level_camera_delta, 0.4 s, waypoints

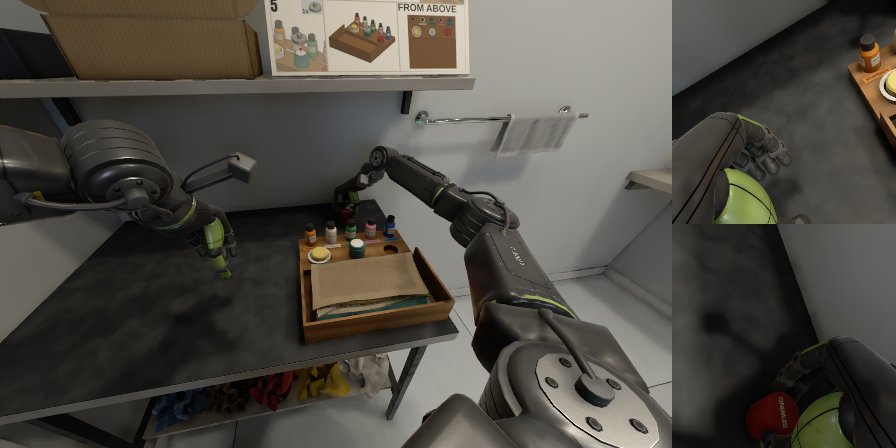R 32 406 636, 0 100 1, -88 0 48, 31, tips 15 23 124, 24 68 125, 6 69 125, -10 40 59, -21 39 54. L -192 284 285, 14 99 -10, 31 -14 -94, 46, tips 15 -16 124, 21 -77 125, 4 -78 125, -13 -78 122, -28 -80 109. Base. Head -33 35. Camera 444, 0 58 81, 100 0 0

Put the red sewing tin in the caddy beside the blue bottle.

R502480499499500499485t501515497i499492498m500493497r500501498l500501498 L500500500500500500499t500500500i500499499m500500500r500500500l500501500 B500500500 E501500
